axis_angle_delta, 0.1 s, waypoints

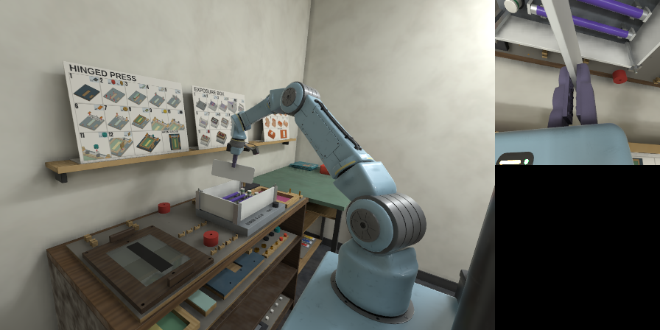R 662 -260 1035, 14 -1 -99, -44 90 -7, 5. Base. Camera 61 528 1254, 54 -81 -21, -82 -57 6

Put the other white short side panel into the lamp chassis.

position: -0.8 -3.3 0.0; rotation: 0.05 0.27 -0.96 6.3; gripper: 0.0
base: 0.0 0.0 0.0
